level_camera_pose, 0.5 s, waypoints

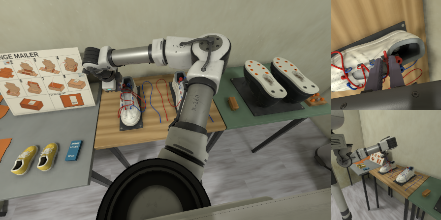R -229 477 491, 2 92 39, -7 -39 92, 13. Base. Head -9 54. Camera 618, 0 80 59, 100 0 0
R443619373502592539493461592013 B500500500 E500500

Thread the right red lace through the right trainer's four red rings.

R439624375520589540489461592013
